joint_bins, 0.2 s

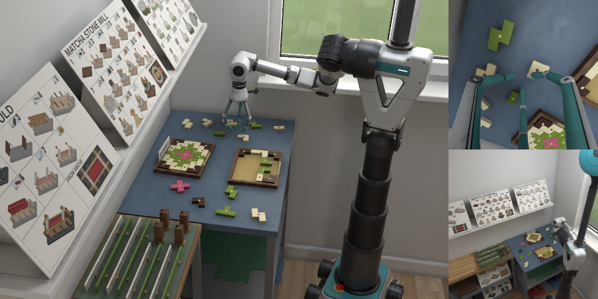R joints -47 10 88 102 -132 102 92, -107 -636 925, -1 -3 -100, 96 28 -2, 40, tips 0 -26 199, 23 13 200, -23 13 200. Torso joints 522. Base. Camera 1787 285 2198, -74 -39 -55, -46 89 0

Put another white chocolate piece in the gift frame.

128 140 136 100 122 125 162 58 128 128 128 128 128 128 128 128 128 128 128 128 128
